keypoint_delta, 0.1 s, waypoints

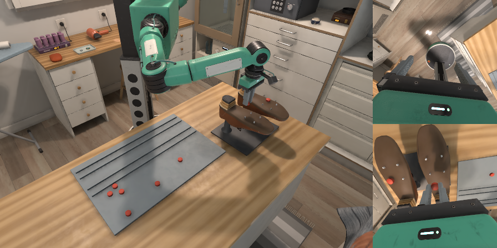R 253 586 823, -1 100 0, -72 0 -69, 18. L 233 426 1558, 0 100 0, -12 0 -99, 110. Base. Camera 797, 0 65 76, 100 0 0

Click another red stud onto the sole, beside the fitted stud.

R562502544494500493507500504 L500500499500500501500500501 B500501500
